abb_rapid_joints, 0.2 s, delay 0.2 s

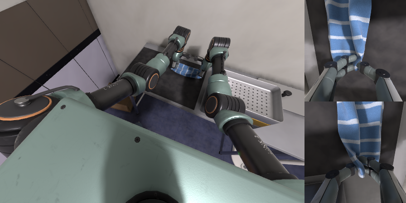R joints 56 -14 44 -10 -93 14, 690 -102 848, 14 -1 -99, 99 -7 14, 0, tips 0 4 141, 12 16 145, -12 20 144. L joints 60 -15 38 -9 -90 7, 698 83 851, 14 -1 -99, -99 8 -14, 0, tips 0 7 144, 12 -5 146, -12 -7 145. Torso joints 652. Base. Camera 114 24 1393, 42 17 -89, 37 -93 0
T_ROB_R: MoveAbsJ [56.0,-14.1,44.2,-9.9,-93.1,14.3], vmax, fine, tool0;
T_ROB_R: g_MoveTo 0.0;
T_ROB_R: Set_thumb [0.0,3.7,141.3];
T_ROB_R: Set_index [11.5,16.0,145.4];
T_ROB_R: Set_middle [-11.5,19.6,144.4];
T_ROB_L: MoveAbsJ [59.7,-15.0,37.6,-8.6,-89.9,7.5], vmax, fine, tool0;
T_ROB_L: g_MoveTo 0.0;
T_ROB_L: Set_thumb [0.0,7.0,143.7];
T_ROB_L: Set_index [11.5,-4.9,146.2];
T_ROB_L: Set_middle [-11.5,-6.7,144.7];
Set_torso [651.6];
Set_base [0.0,0.0,0.0];

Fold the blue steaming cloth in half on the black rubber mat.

T_ROB_R: MoveAbsJ [53.8,-14.2,44.5,-9.6,-94.9,14.4], vmax, fine, tool0;
T_ROB_R: g_MoveTo 0.4;
T_ROB_R: Set_thumb [0.0,21.3,129.0];
T_ROB_R: Set_index [11.5,-4.1,137.2];
T_ROB_R: Set_middle [-11.5,5.8,139.4];
T_ROB_L: MoveAbsJ [57.2,-15.0,38.3,-8.8,-91.9,7.4], vmax, fine, tool0;
T_ROB_L: Set_thumb [0.0,-16.3,129.1];
T_ROB_L: Set_index [11.5,16.5,134.9];
T_ROB_L: Set_middle [-11.5,9.8,136.5];
